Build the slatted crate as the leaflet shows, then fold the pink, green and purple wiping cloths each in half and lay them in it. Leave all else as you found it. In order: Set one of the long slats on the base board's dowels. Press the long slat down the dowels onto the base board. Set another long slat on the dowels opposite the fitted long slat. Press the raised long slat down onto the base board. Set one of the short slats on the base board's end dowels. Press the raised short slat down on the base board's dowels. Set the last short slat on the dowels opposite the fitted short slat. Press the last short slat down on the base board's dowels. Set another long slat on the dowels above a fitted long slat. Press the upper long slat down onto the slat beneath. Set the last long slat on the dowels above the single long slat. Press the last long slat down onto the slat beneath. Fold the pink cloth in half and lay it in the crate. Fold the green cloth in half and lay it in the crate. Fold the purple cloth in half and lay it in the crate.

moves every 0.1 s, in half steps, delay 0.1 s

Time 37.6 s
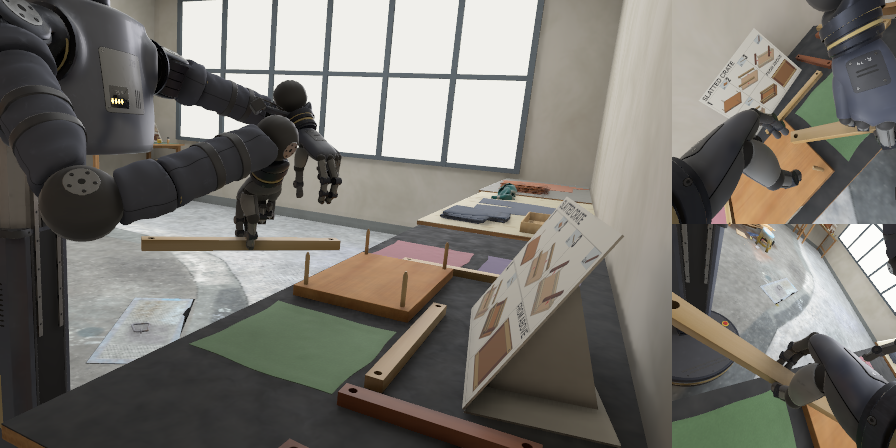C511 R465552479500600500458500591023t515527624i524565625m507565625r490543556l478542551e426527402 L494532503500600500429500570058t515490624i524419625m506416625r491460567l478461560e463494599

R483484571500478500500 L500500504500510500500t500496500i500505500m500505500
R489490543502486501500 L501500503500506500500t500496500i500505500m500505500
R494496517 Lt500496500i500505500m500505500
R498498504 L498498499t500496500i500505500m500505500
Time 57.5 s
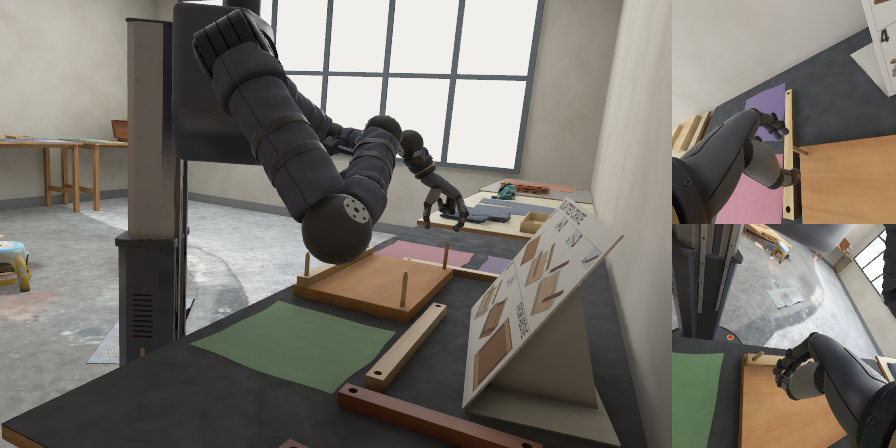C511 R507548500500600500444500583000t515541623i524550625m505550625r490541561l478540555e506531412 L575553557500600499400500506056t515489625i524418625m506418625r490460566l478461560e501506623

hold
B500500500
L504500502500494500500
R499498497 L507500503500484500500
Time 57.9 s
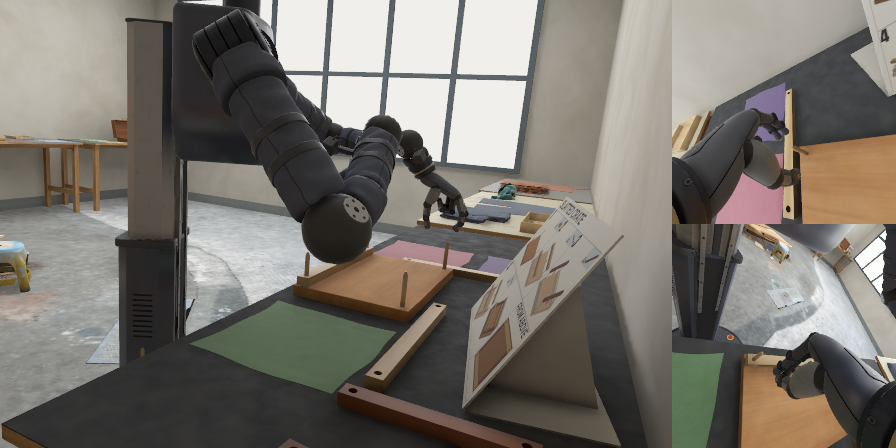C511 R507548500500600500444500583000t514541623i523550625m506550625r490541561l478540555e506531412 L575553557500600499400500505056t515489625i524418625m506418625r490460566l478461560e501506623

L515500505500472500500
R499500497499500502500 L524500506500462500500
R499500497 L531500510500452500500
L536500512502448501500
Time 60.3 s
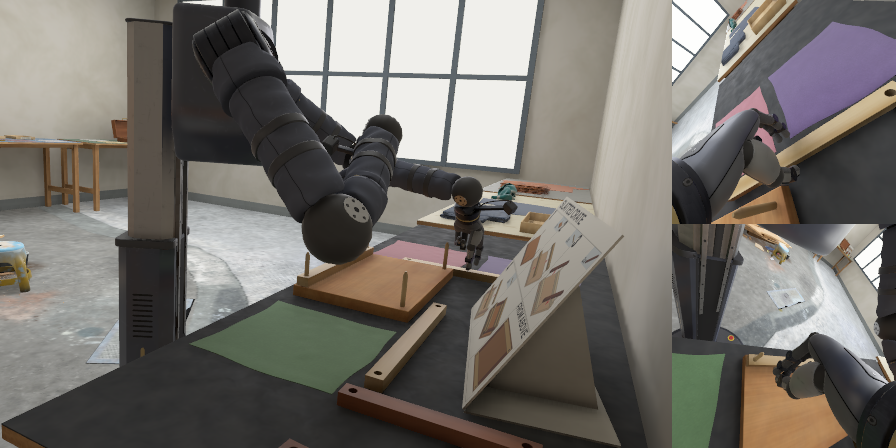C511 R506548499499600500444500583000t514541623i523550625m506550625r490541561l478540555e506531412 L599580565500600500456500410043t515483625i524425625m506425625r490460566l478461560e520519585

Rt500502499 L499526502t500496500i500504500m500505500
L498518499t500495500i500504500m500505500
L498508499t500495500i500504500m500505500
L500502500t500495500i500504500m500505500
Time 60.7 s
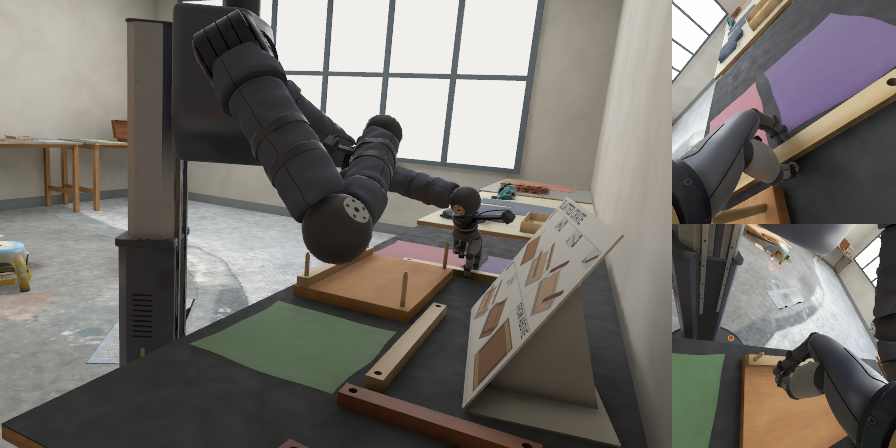C511 R506548499499600500444500583000t514541623i523550625m506550625r490541561l478540555e506531412 L598584565500600500456500410032t515478625i524430625m506431625r490460566l478461560e519520584

Lt500495499i500504500m500505500
Lt500494500i500504500m501500500
Rt500502500 Li500504500m500499500
L500498500t500499500i499500500m500501500
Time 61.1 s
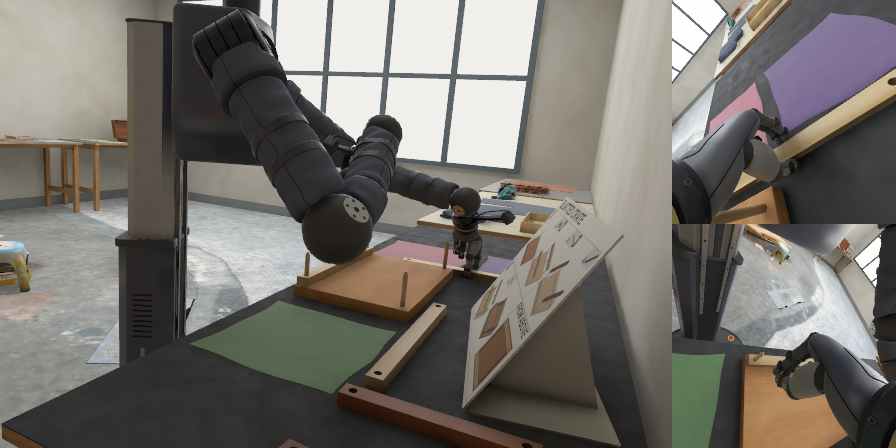C511 R506548499499600500444500583000t514541623i523550625m506550625r490541561l478540555e506531412 L598584565500600500456500410026t515474625i524434625m506433625r490460566l478461560e519520584

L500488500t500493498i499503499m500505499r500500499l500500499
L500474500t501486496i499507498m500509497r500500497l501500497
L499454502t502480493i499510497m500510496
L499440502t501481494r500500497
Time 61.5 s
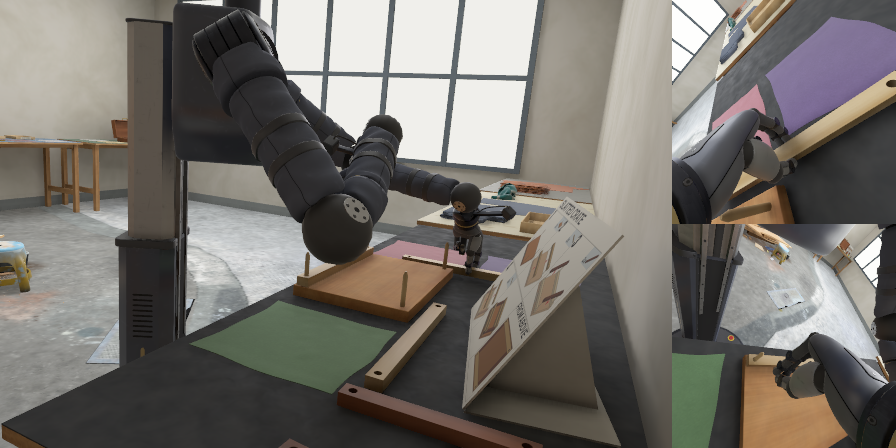C511 R507548499499600500444500583000t515541624i523550625m506550625r490541561l478540555e506531412 L598580565500600500456500410024t515473624i524434625m507434625r490460565l479461558e519520585

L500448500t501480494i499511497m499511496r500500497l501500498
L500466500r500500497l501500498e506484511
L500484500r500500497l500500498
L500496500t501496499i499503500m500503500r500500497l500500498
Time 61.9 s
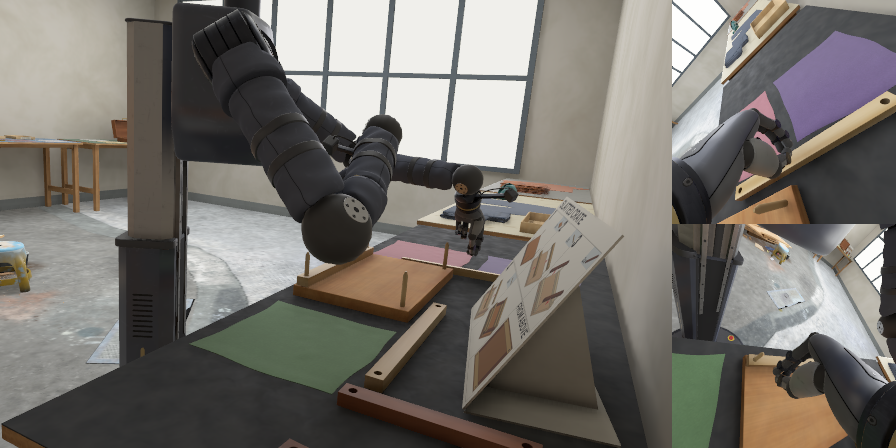C511 R506548499499600500444500583000t515541624i523550625m506550625r490541561l478540555e506531412 L599570565500600500456500410000t516455619i523444623m506445622r490460561l479461555e521516588

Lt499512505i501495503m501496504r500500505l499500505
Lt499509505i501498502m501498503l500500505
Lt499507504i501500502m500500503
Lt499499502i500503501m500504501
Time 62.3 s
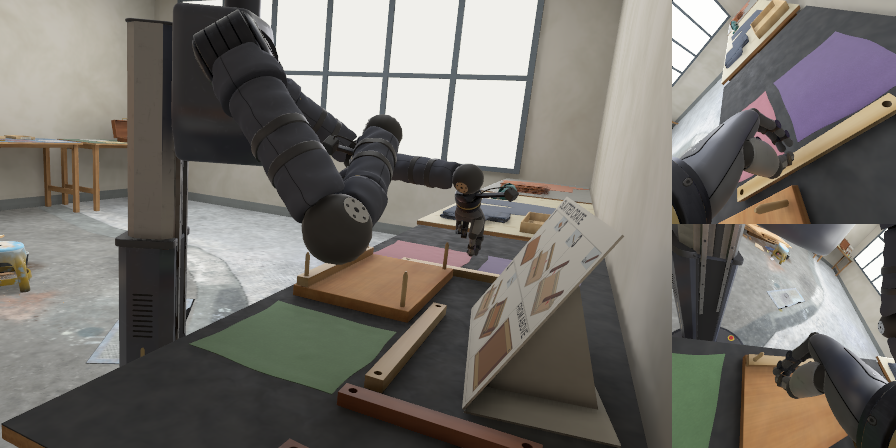C511 R506548499499600500444500583000t515541624i523550625m506550625r490541561l478540555e506531412 L598570565500600500456500410006t515464624i524442625m506443625r490460566l479461559e521516588

Lt500496500i500504500m500504500
Lt500501500i500500499m500498500
L500504500t500512500i500488500m500486500
L498508499t500520500i500482500m500479500
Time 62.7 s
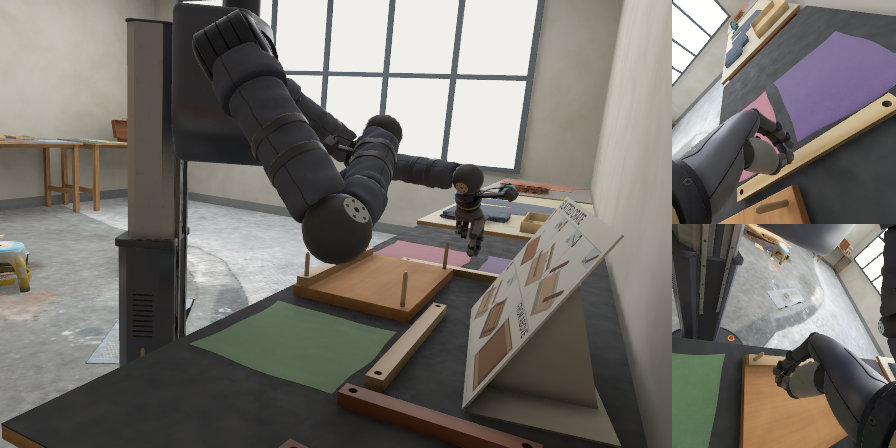C511 R506548499499600500444500583000t515541624i523550625m506550625r490541561l478540555e506531412 L598571565500600500456500410007t515464624i524442625m506442625r490460566l479461559e521516588

L497510501500498500500i500484500
L497510501i500491500m500491500
L498508499
hold
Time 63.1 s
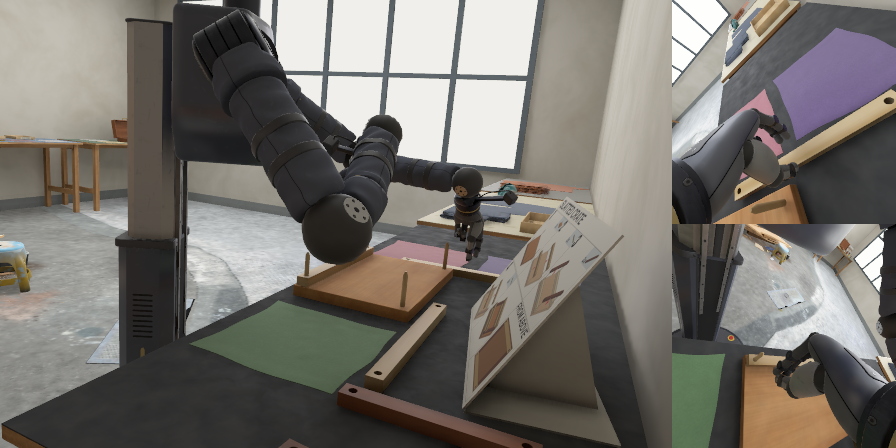C511 R506548499499600500444500583000t515541624i523550625m506550625r490541561l478540555e506531412 L598573565500600500457500410039t515480624i524426625m506426625r490460566l479461559e520517588

hold
hold
L501510503
L501524503
L500536500
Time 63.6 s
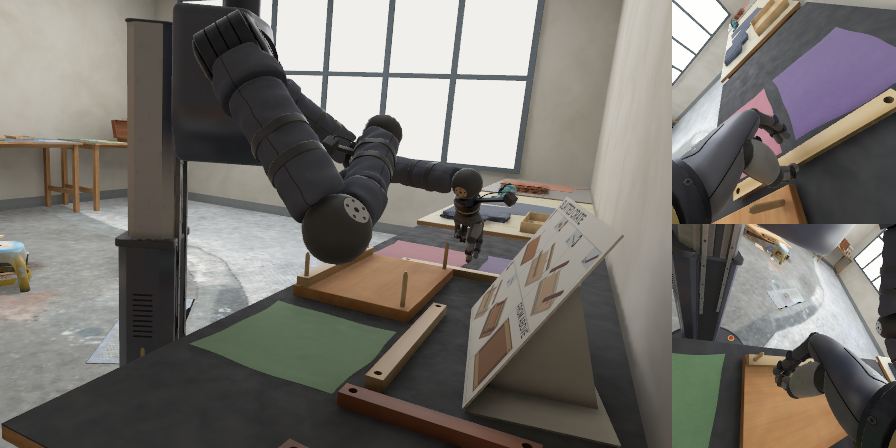C511 R506548499499600500444500583000t515541624i523550625m506550625r490541561l478540555e506531412 L598574565500600500457500410040t515481624i524426625m506426625r490460566l479461559e520517587

L500540500
L498536499
L498528499
L499516502
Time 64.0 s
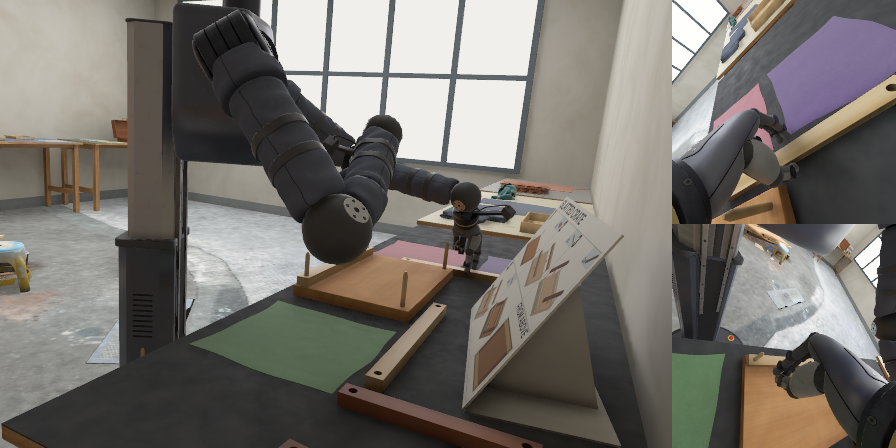C511 R506548499499600500444500583000t515541624i523550625m506550625r490541561l478540555e506531412 L598583565500600500457500410040t515481624i524426625m506426625r490460566l479461559e519520584

hold
L500500500
hold
Lt500495500i500504500m500505500
Lt500494500i500505500
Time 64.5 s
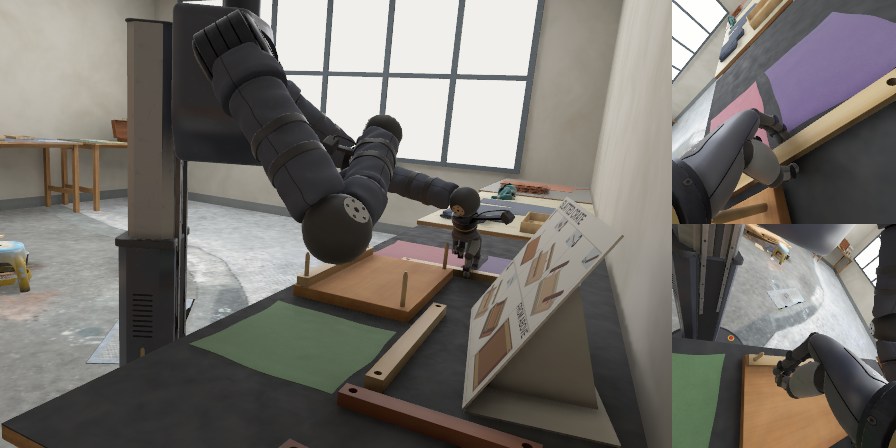C511 R506548499499600500444500583000t515541624i523550625m506550625r490541561l478540555e506531412 L598584565500600500457500410040t515481624i524426625m506426625r490460566l479461559e519520584

Li500505500m500505500
Lt500496500i500505500m500505500
Lt500496500i500505500m500505500
Li500505500m500505500
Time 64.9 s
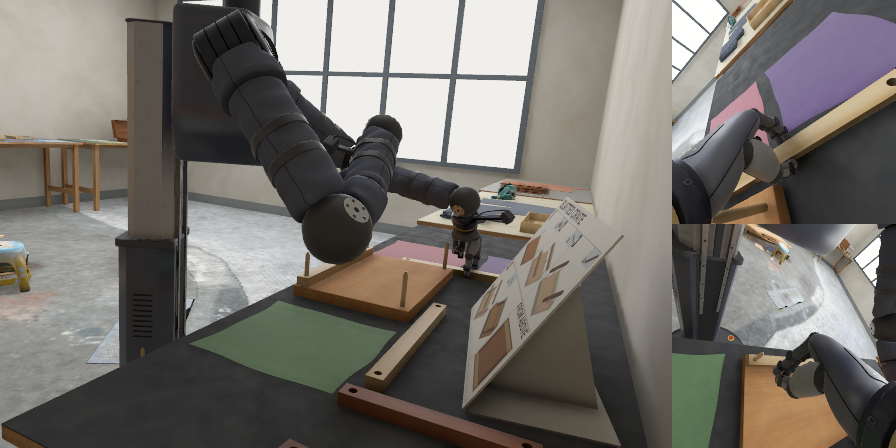C511 R506548499499600500444500583000t515541624i523550625m506550625r490541561l478540555e506531412 L598584565500600500457500410026t515474624i524433626m506433626r490460566l479461559e519520584

Lt500501500i500501500m500501500
Lt500493498i499504499m500504498r500500499l500500499
L500498500t501485496i499507498m500507497r500500497l500500497
L500488500t502479494i499509497m499509496
L500474500i499509497r500500497
L500454500i499510497m499510496r500500497l501499498
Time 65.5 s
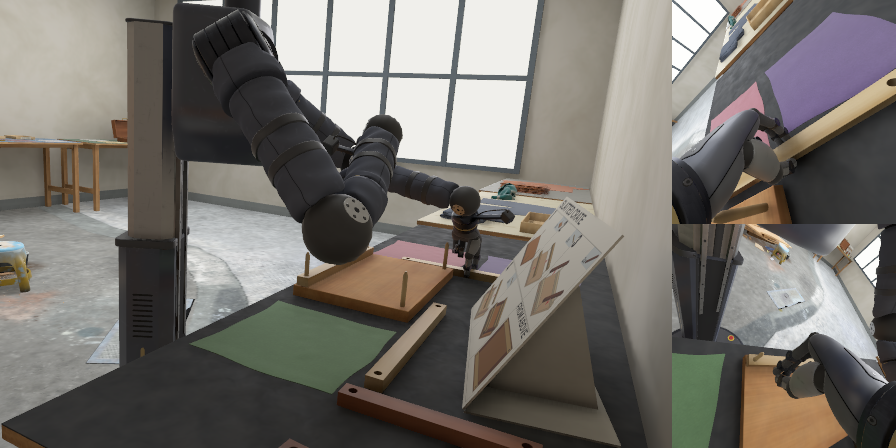C511 R507548499499600500444500583000t515541624i523550625m506550625r490541561l478540555e506531412 L598582565500600500457500410023t515473624i524435625m506435625r491460563l479461557e519520585

L500438500l501499498e508478521
L500446500r500500497l501499498
L500466500r500500497l500500498
L501484498
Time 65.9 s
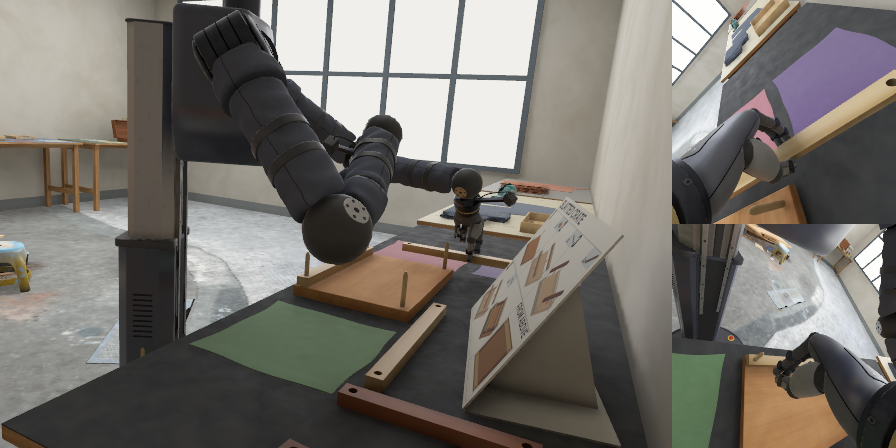C511 R506548499499600500444500583000t515541624i523550625m506550625r490541561l478540555e506531412 L598571565500600500457500410023t515473624i524435625m506435625r491460560l479460554e520516588

Lm500509497r499499498l500500498
hold
hold
L496482498500502500500r500499499l500499499
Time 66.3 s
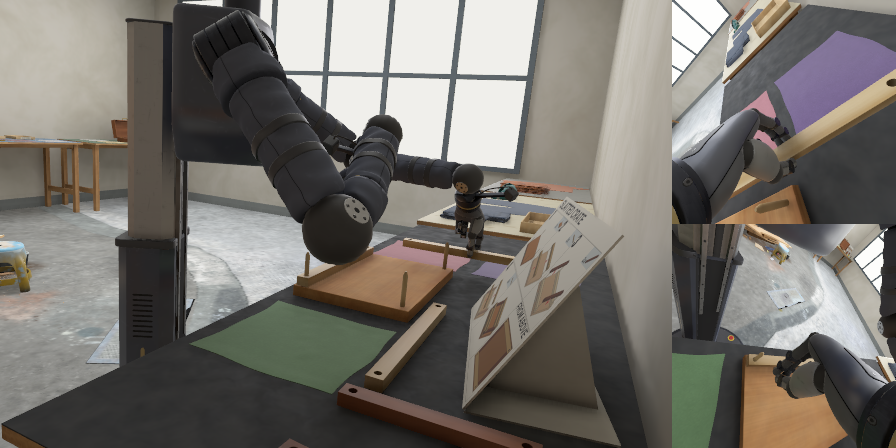C511 R506548499499600500444500583000t515541624i523550625m506550625r490541561l478540555e506531412 L598570565500600500457500410023t515473624i524435625m506435625r490459558l479460552e521516588

L494462493500508500500
L485448480498526499500
L472440465500544500500r500499499l500499499
L463438457500554500500e484482550
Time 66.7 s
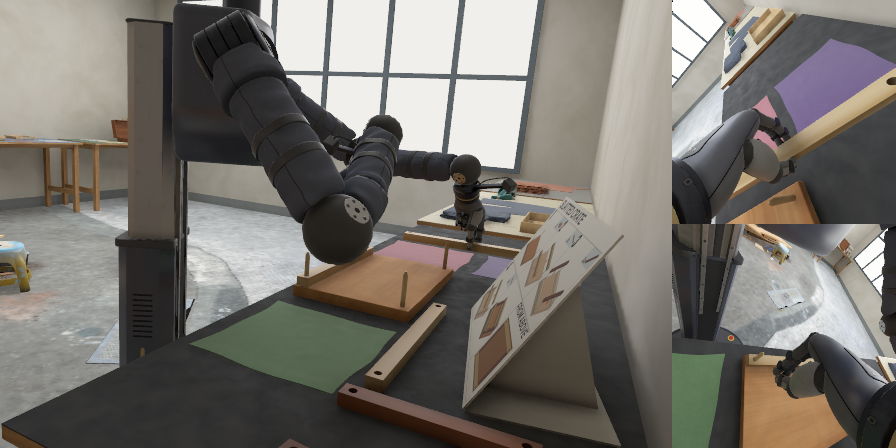C511 R507548499499600500444500583000t515541624i523550625m506550625r490541561l478540555e506531412 L596562562500600500445500417023t515473624i524435625m506435625r490459557l478459552e519514595

L457442450500560500500e485478548
L452454441500560500500e484484539
L445468431500560500500e488492527
L441484423499560502500e489500519
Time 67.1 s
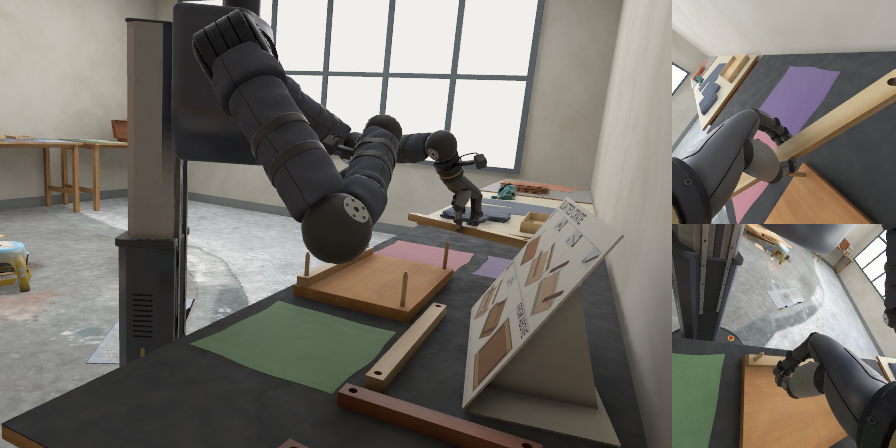C511 R506548499499600500444500583000t515541624i523550625m506550625r490541561l478540555e506531412 L587551552501600500417501444023t515473624i524435625m506435625r490458556l478458551e517511602

L436494418499560502500e491504511
L439500422500558500500e491502509
L444500429498558499500
L452500441499560502500
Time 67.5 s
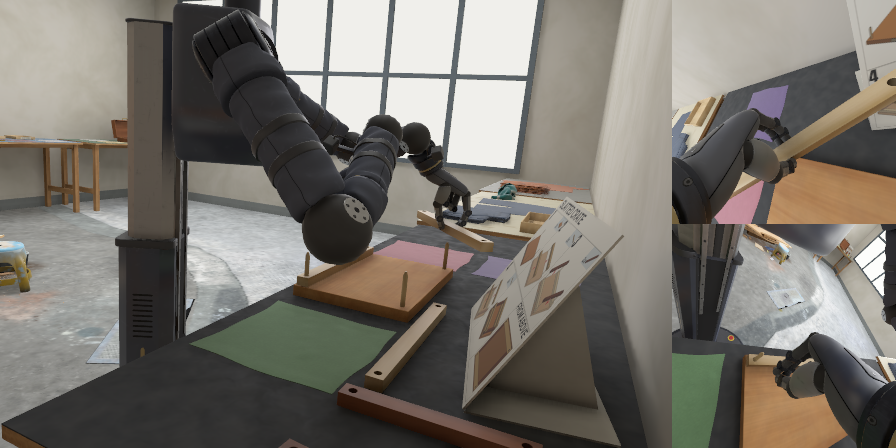C511 R507548499499600500444500583000t515541624i523550625m506550625r490541561l478540555e506531412 L573549535501600501401501487023t515473624i524435625m506435625r490458556l478458551e515511605

L459502451499558502500
L465510456498556499500
Rm500498499 L472522461500550500500
L482532477499530502500
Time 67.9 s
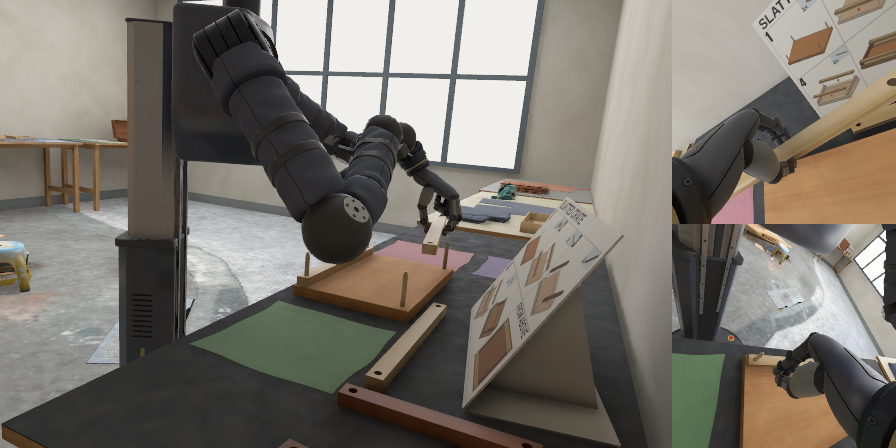C511 R506548499499600500444500583000t515541624i523550625m506550625r490541561l478540555e506531412 L562551522501600500407500536023t515473624i524435625m506435625r490458556l478458551e513511607

L493534492
L500522500e497504503
hold
L500498500
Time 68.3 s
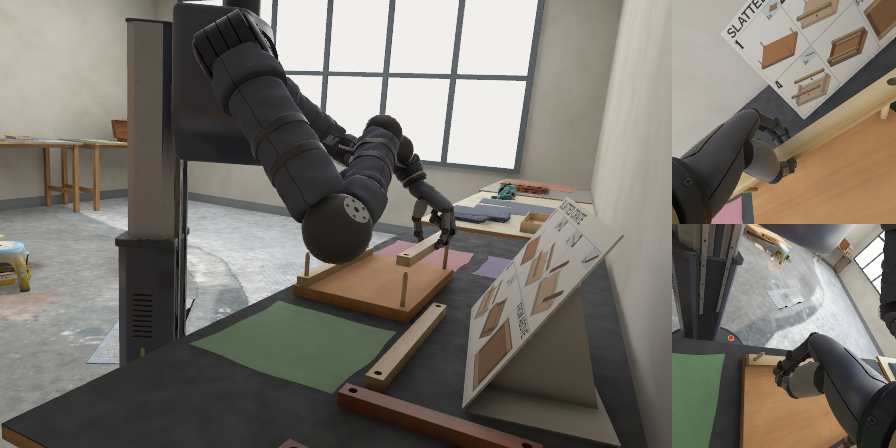C511 R506548499499600500444500583000t515541624i523550625m506550625r490541561l478540555e506531412 L561557520500600500410500544023t515473624i524435625m506435625r490458556l478458551e512512607

hold
hold
hold
L502500501
L502504501
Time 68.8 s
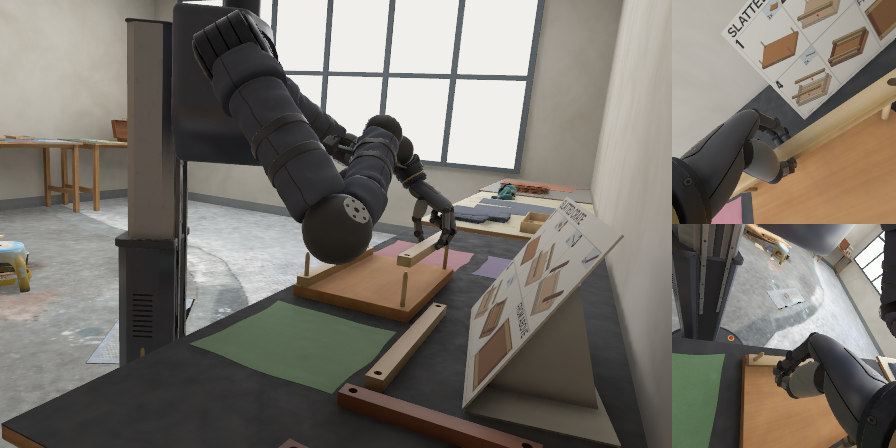C511 R506548499499600500444500583000t515541624i523550625m506550625r490541561l478540555e506531412 L561556520500600500410500544023t515473624i524435625m506435625r490458556l478458551e512512607

L500506500500502500500
L500508500
L502508501
L502508501
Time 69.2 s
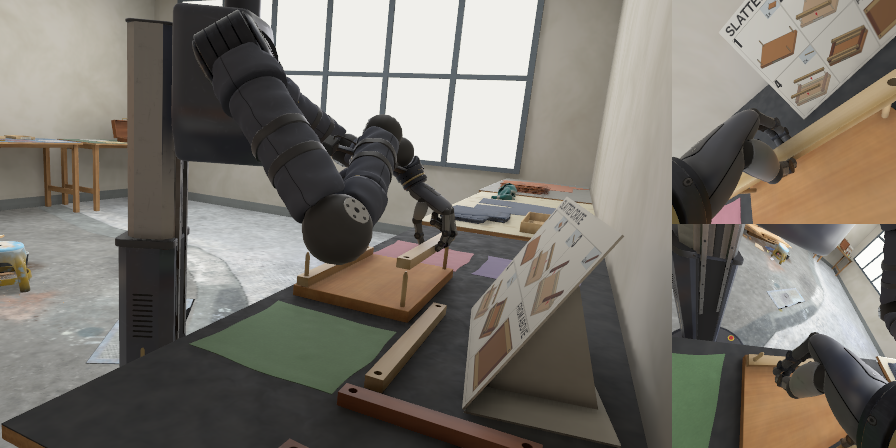C511 R506548499499600500444500583000t515541624i523550625m506550625r490541561l478540555e506531412 L561558520500600500411500545023t515473624i524435625m506435625r490458556l478458551e512513607

L500508500
L500510500
L500510500
Rm499499499 L500508500
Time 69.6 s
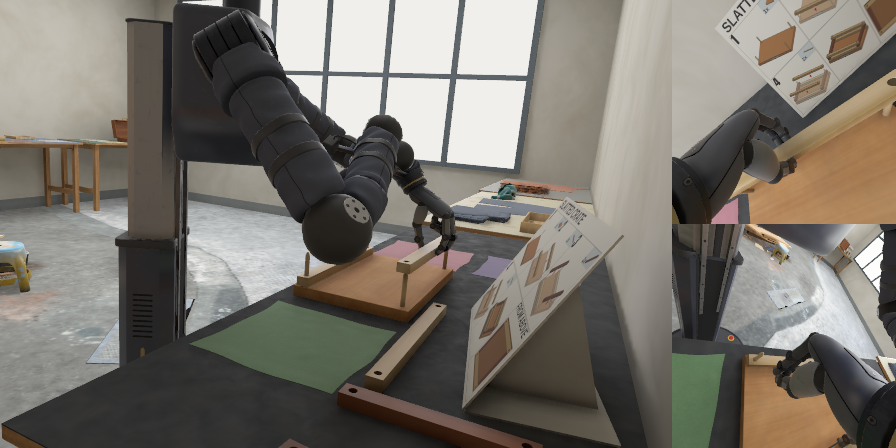C511 R506548499499600500444500583000t515541624i523550625m506550625r490541561l478540555e506531412 L561560520500600500411500545023t515473624i524435625m506435625r490458556l478458551e511514607

L500508500
L498510499
L498510499
L500508500
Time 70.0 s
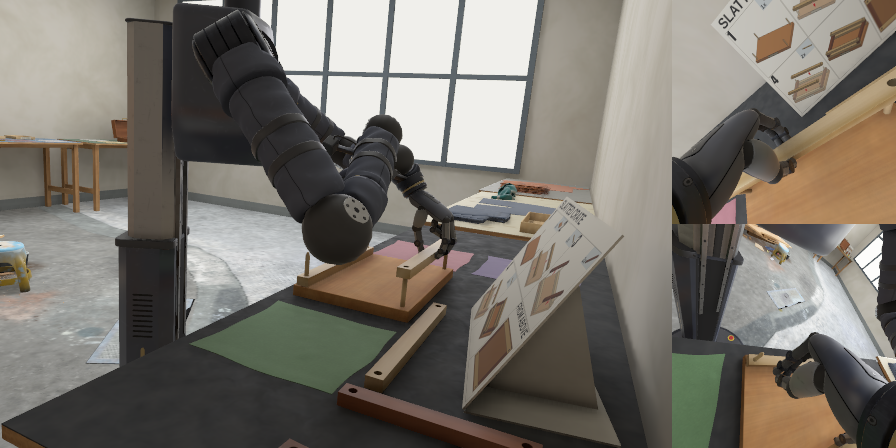C511 R506548499499600500444500583000t514541624i523550625m505550625r490541561l478540555e506531412 L561562520500600500410500545023t515473624i524435625m506435625r490458556l478458551e511515607

L500508500
L500506500
Rm501498499 L500504500
hold
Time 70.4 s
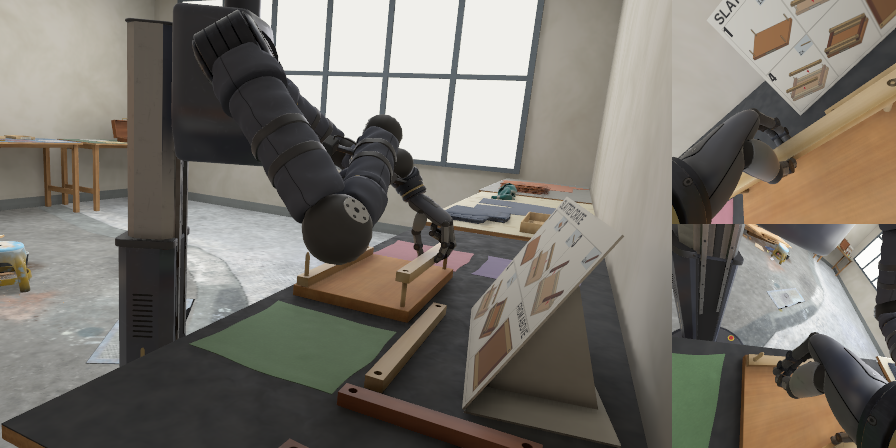C511 R506548499499600500444500583000t514541624i523550625m505550625r490541561l478540555e506531412 L561564520500600500411500545023t515473624i524435625m506435625r490458556l478458551e510516607

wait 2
Lt501490498i499505499m500505499
Lt501500500i500501500m500501500
Lt500502500i500498500m500499500
Lt500503500i500497500m500497500
Lt500503500i500496500m500496500
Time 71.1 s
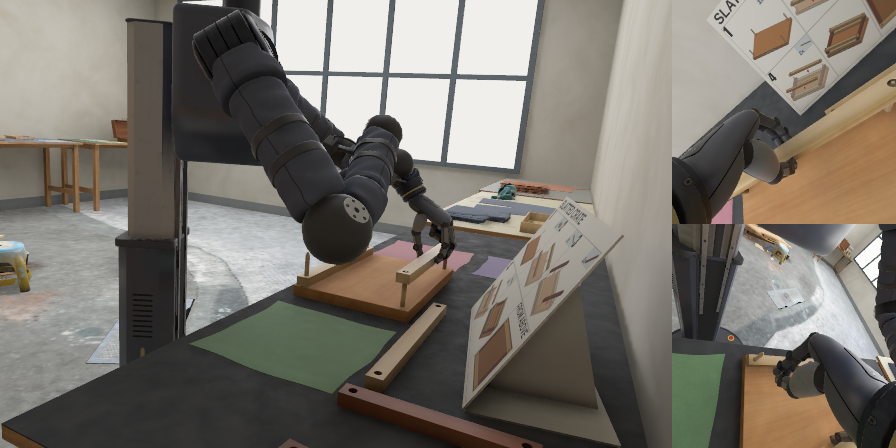C511 R506548499499600500444500583000t515541624i523550625m507550625r490541561l478540555e506531412 L562564520500600500411500545026t515475624i524433625m507434626r490458556l478458551e510516607

Lt500504500i500495500m500494500r500501502l500501501
Lt500503500i500496500r500503503l501502505
Rt500502499m499499500 Lr500501506l500501503
Lr500501504l501502506
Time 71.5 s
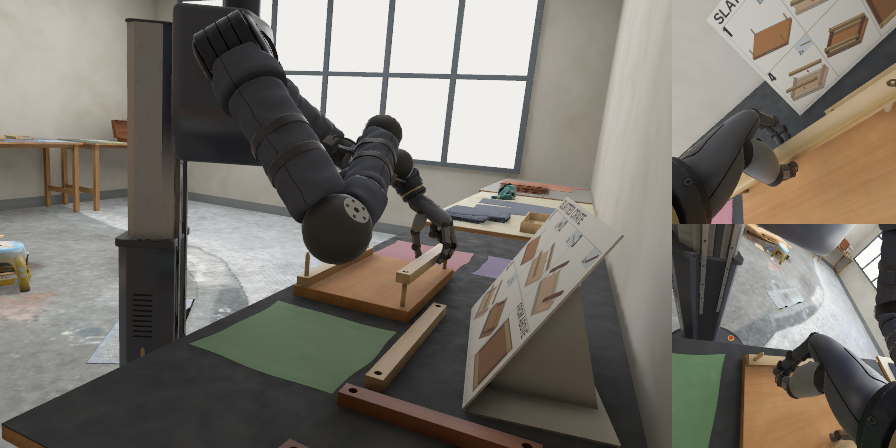C511 R506548499499600500444500583000t515541624i523550625m507550625r490541561l478540555e506531412 L561564520500600500411500545036t515479624i524428625m507428626r490460559l478459554e510516607

Li500499500r500500503
Lr500500502
Lr500500502l500500502
Lr500500502
Lr500500502
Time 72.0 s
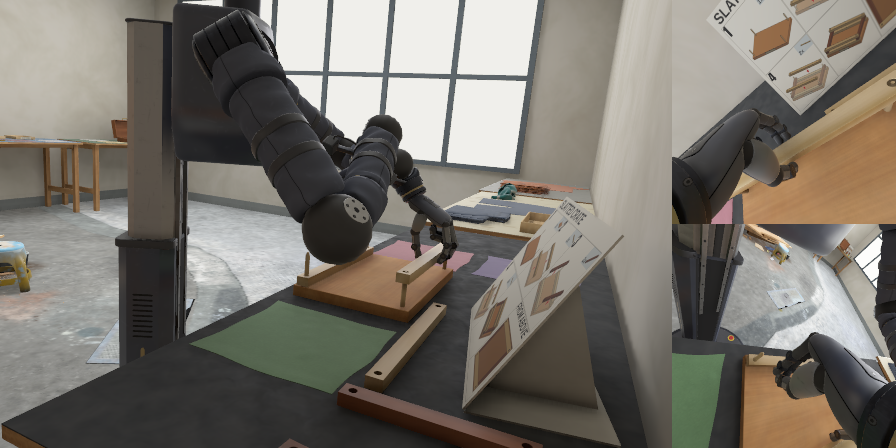C511 R506548499499600500444500583000t515541623i523550625m506550625r490541561l478540555e506531412 L561564520500600500411500545037t515479624i524427625m507427626r490460564l479461559e510516607

Rm500498499 L500496500r500500502
L500488500
L500476500
Rt500503499 L500464500
L498464499
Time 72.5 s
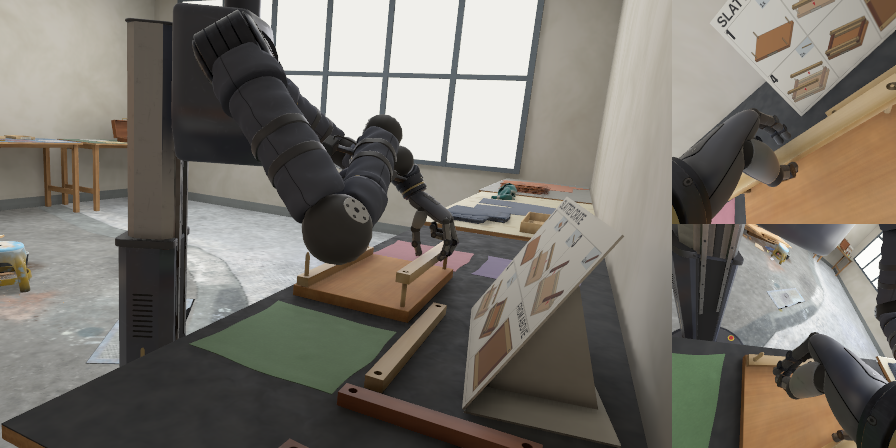C511 R506548499499600500444500583000t515541623i523550625m506550625r490541561l478540555e506531412 L562561520500600500410500545037t515479624i524427625m507427626r490460566l479461559e511514607

L498472499
L500482500
hold
hold
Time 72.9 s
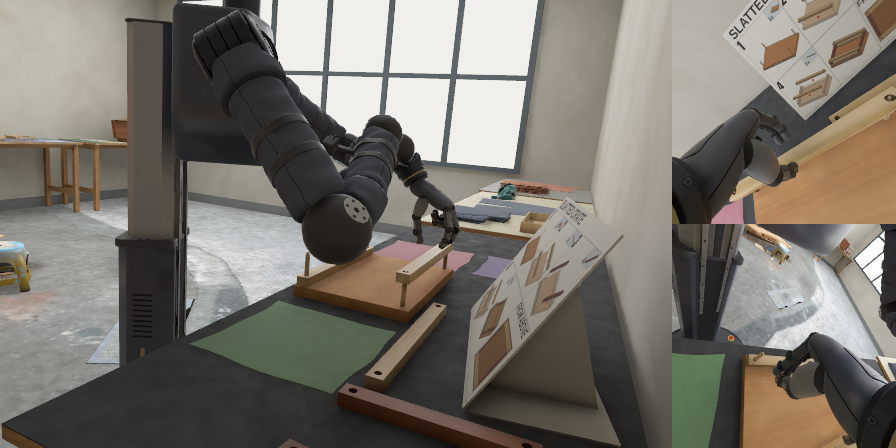C511 R506548499499600500444500583000t515541623i523550625m506550625r490541561l478540555e506531412 L561555520500600500410500545037t515479624i524427625m507427626r490460566l479461559e512512607

hold
R504500500500508500500 L502500501t500495500i500505500m500506500
R512502499500516500500 L501500503500502500500
R518504495500526500500 L502500505501504498500i500505500m500506500
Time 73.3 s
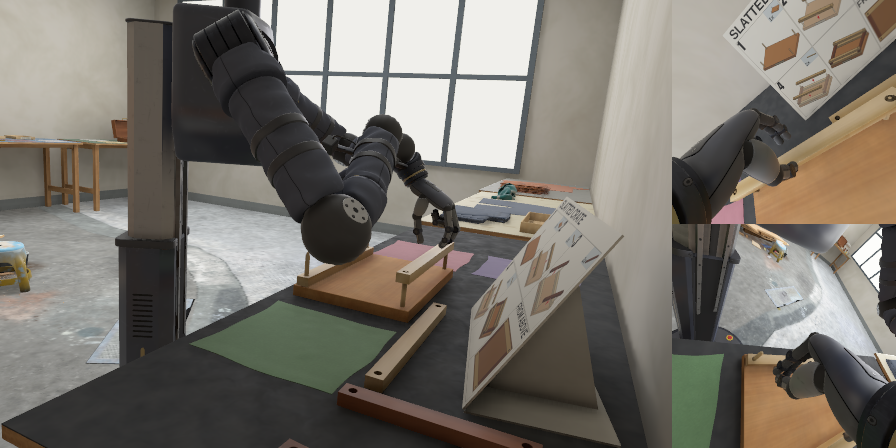C511 R508548499499600500449500586000t515541623i523550625m506550625r490541561l478540555e505531411 L562555520500600500411500545030t515476624i524431626m507431626r490460566l479461559e512512608

R520504494500534500500 L503500508500504500500t500496500i500506500m500506500
R524502496500536500500 L506500511500506500500t500497500i500505500m500506500
R524502496500536500500 L506500516500508500500t500496500i500506500m500506500
R524504496501536498500 L507502519500508500500t500496500i500506500m500506500e494484517
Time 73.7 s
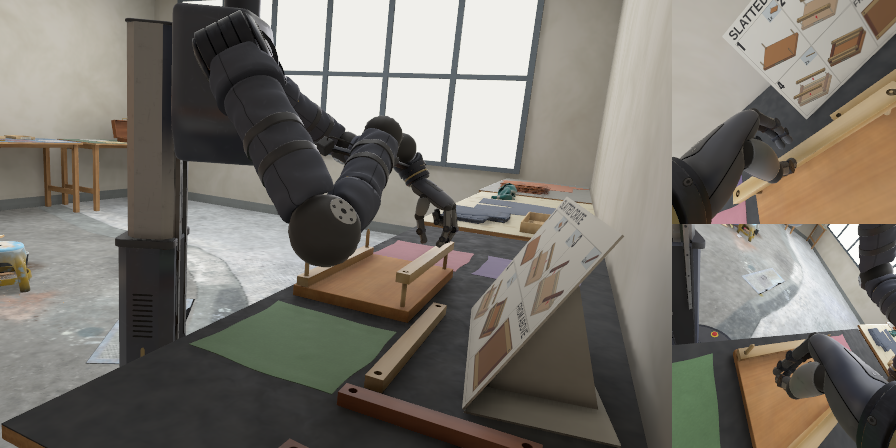C511 R513549498499600500474500597000t515541623i523550625m506550625r490541561l478540555e501531406 L563555523500600500413500549019t515472624i524437626m507438626r490460566l479461559e511511610

R524504496499536497500 L511502520500508500500t500496500i500506500m500506500
R524504496500536500500 L511500520500510500500t500496500i500506500m500506500
R522504495500536500500 L510502522500512500500t500496500i500506500m500506499
R523504493500536500500 L510502522500512500500t500496500i500506499m500506499
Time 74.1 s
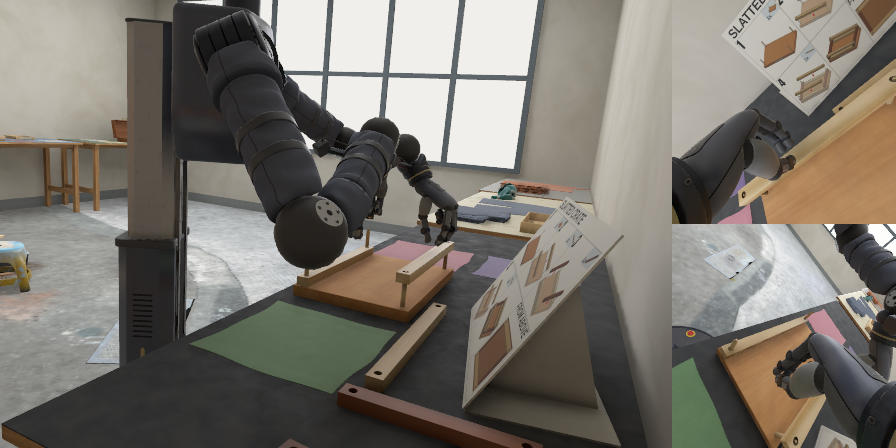C511 R518550497499600500502500600000t515541623i523550625m506550625r490541561l478540555e497532404 L565556527500600500417500556007t516467624i524444626m507446626r490460566l479461559e510508614

R525502494500536500500 L508500521500510500500t499496500i499506500
R524504496500536500500 L510500522500510500500t499495500
R523504497499536497500 L510500522500510500500t500495500
R524502496499536497500 L510502522500510500500t500495500
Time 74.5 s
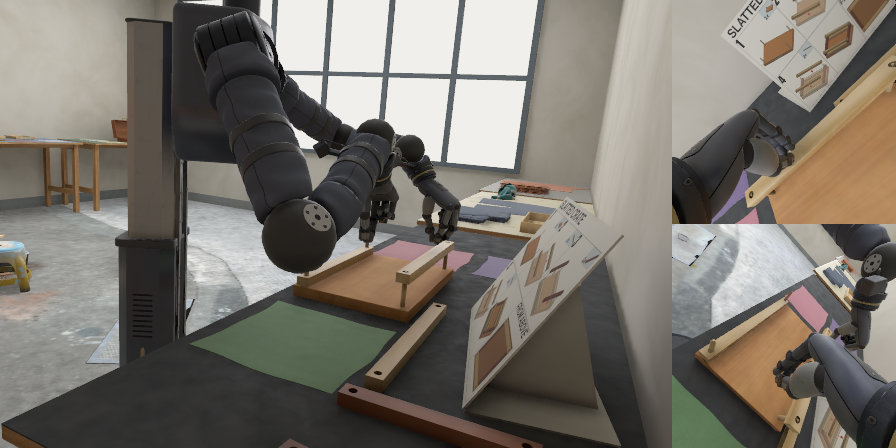C511 R524551496499600500529500596000t515541623i523550625m506550625r490541561l478540555e493533404 L567556532500600500422500562000t515462624i523449626m507450625r490460566l479461559e508505617

R524502496500536500500e483518512 L510502522500510500500t500495500
R522504495500536500500e484520515 L510502522500512500500t500495498i500503498m499503499
R524504496500538500500 L510502522500512500500t502484493i498508496m499508496r500499498l500500498
R524504496498538499500 L510500522500510500500t501490496i499505498m499505498r500500497l501500497
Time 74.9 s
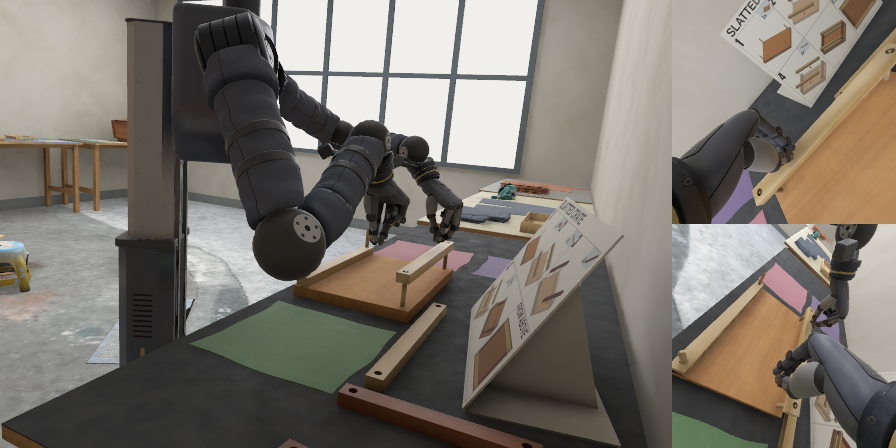C511 R528551494499600500552500585000t515541623i523550625m506550625r490541561l478540555e491536406 L569557536500600500427500568000t515459624i524450625m506450625r490460566l479461559e507504619

R524504496498536499500 L511500520500510500500t501497499i500501499m500501499
R522504495500534500500 L510502522500510500500i500501500r500500497l501499498
R522504495500536500500 L508502521500510500500r500500497l500500498
R525504494498536499500 L508500521500510500500t500497499r500499498l500499498
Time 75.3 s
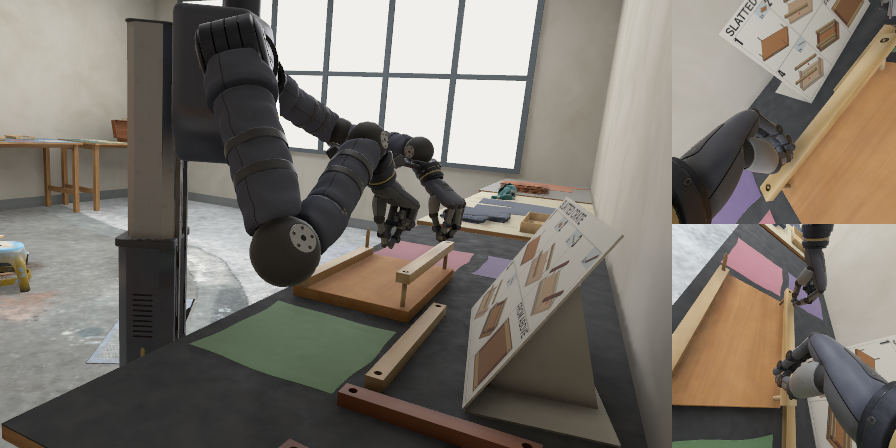C511 R534552493499600500576500565000t515541623i523550625m506550625r490541561l478540555e489541411 L572557542500600500433500574000t515459624i524450625m506450625r490460562l479460556e506501621

R524504496498536499500 L510500522500512500500i499502499m500502500
R524504496500536500500 L511502520498510499500
R524504496500536500500 L511500520498510499500
R522504495498536499500 L507500519500510500500
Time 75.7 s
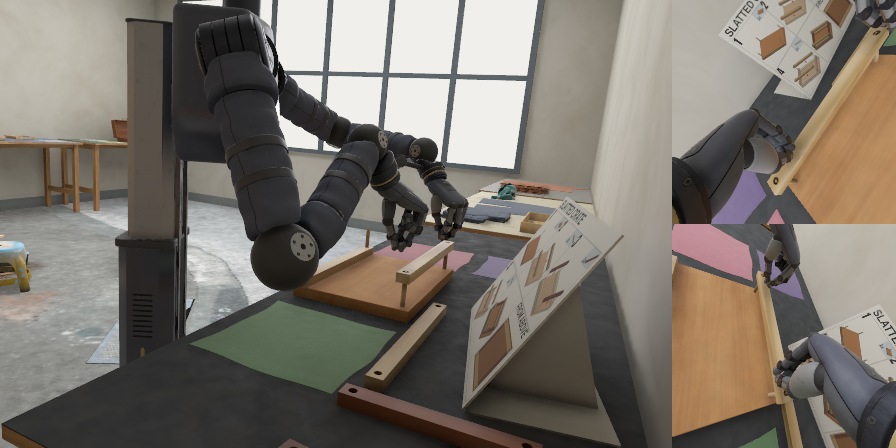C511 R540553492499600500591501541000t515541623i523550625m506550625r490541561l478540555e489544418 L574557546500600500440501580000t515459624i524450625m506450625r491459561l479460554e505500622

R522504495498536499500 L506500516500508500500e501490503
R524504496501536498500 L506500511500506500500
R524508496501534498500 L505500509
R517516497498526499500 L502502505502502501500
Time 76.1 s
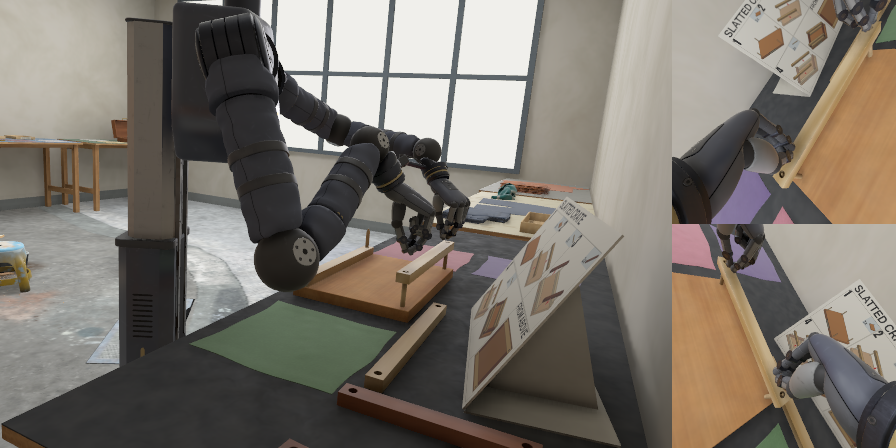C511 R545554491500600501599500515000t515541623i523550625m506550625r490541561l478540555e489547425 L575557549500600500443501582000t515459624i524450625m506450625r491459561l479460554e505499623

R510522498498516499500 L500502504
R504522500500508500500 L499508502500502500500
R501520498 L500516500
R498520499 L501520498
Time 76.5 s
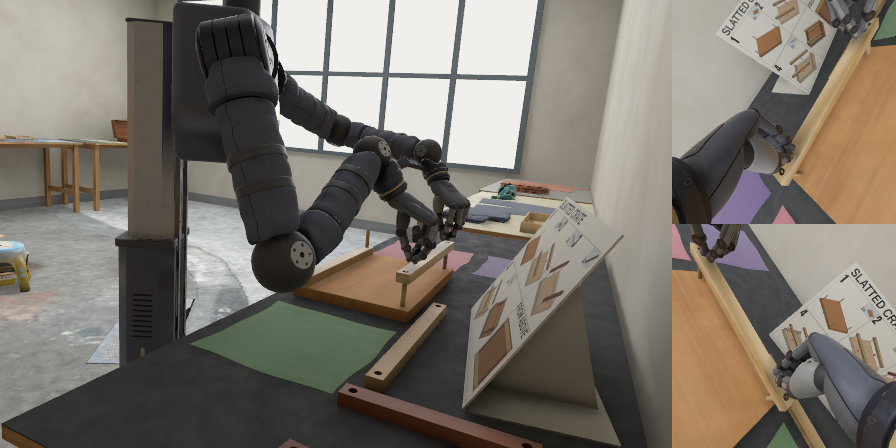C511 R546559490500600500600500507000t515541623i523550625m506550625r490541561l478540555e487548426 L576559550500600500444500583000t515459624i524450625m506450625r491459561l479460554e505500623

R500522500 L500522500
R500520500 L500520500
R498520499 L500520500t501490496i499505498m499504497l500500501
R500514500t502517493i498492496m500492495 L500514500t503475489i496512495m498511493
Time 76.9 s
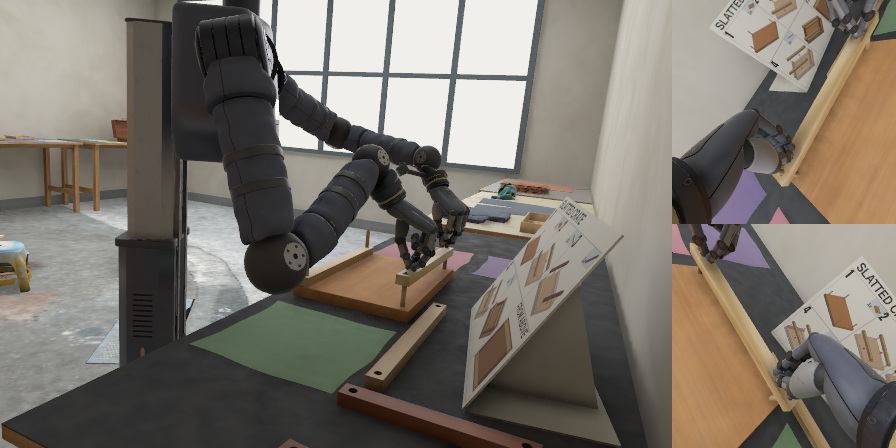C511 R546563490500600500600500507000t514541623i523550625m506549625r490541561l478540555e485548425 L575563550500600500444500583000t515459624i524450625m506451625r491459561l479460554e505502622

R500508500t505531484i496484492m499486491r500501499 Lt506463478i494519490m498518488r499499498l500500499
Rt506538477i494481489m498482488r500501498l500501498 Lt506463477i494520489l500500498
Rt506536478r500501497 Lr500499497
R498502499 Lr500499497l500499498
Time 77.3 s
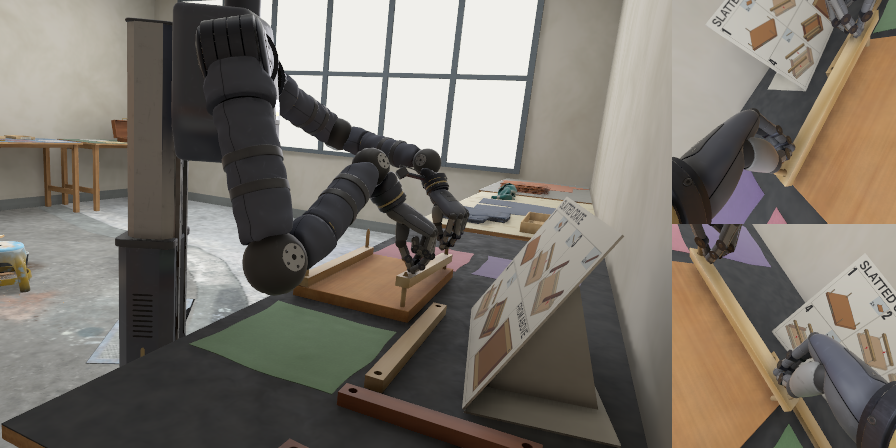C511 R546564490500600500600500507000t515547622i524548625m506548624r490542559l478541553e484548425 L575564550500600500444500583000t515454622i524451625m506453624r490458559l478459553e505502622

Ri494482490r500501498l500501498 Lt505467479i494519490l500499498
R500504500r500501498 L500502500t505469482i494517491m499514491r500499498l500499498
R500508500i494483491 L500506500t503477487i496513494m499510494r500499498l500499498
R498514499 L500508500t501485492i498509496m499506496r500499498l500499498
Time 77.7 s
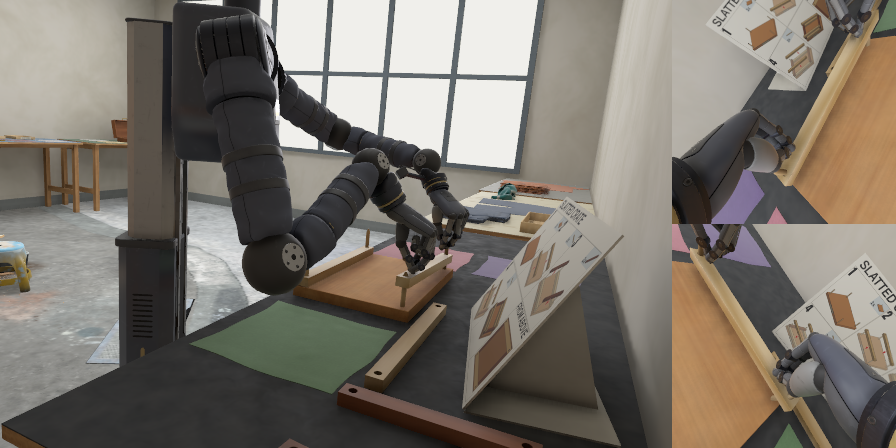C511 R547564491500600500600500507000t515547622i524548624m506547623r490543557l478542551e484548425 L575564550500600500444500583000t515453622i524451625m505453624r490457556l478458551e505502622

R498516499t505530482i495484492m499485491r499501498l500500499 L500510500t500493496i498504499m499502499r499499498l500499498
R499518497t503523487i496488494m498489494l500501498 L501510498t499502500i498499501m499498501r499499498l500499498
R501518498t502515492i498492496m499494496r500501498 L503510499t499506501i499498501m501497502r500499500l500500501
R501516498t500507496i500496498m498498499r500501498l500501498 L502510501r500501503l501502503
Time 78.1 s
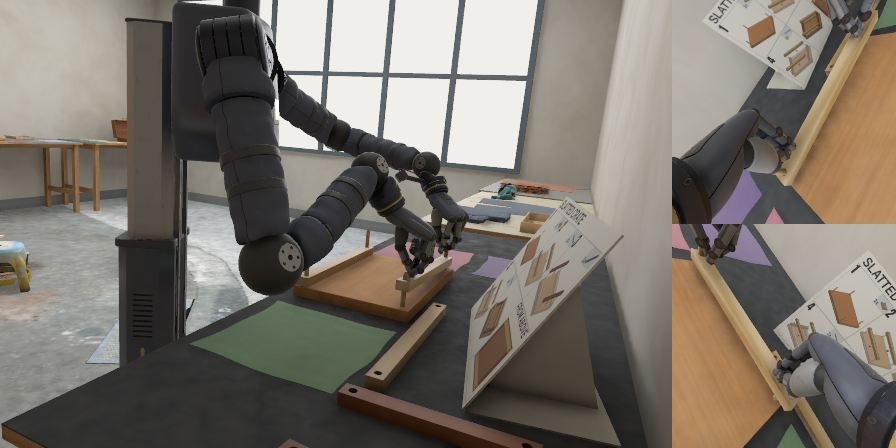C511 R546566490500600500600500507000t516546622i524549625m507547624r490544555l477543550e483548424 L576566550500600500444500583000t515454622i525449626m505452624r490456554l477457549e505503621

R500516500t499499499i501500500m498502501r500501498 L500510500m500498501r500502504l501502504
R498520499t499496500i501503501m500503502r500500501l501499501 L500510500r500502504l501502504
R498520499r500499503l501498503 L502512501r500501503
R500518500t499498500i501502501r500498505l501498504 L503510499
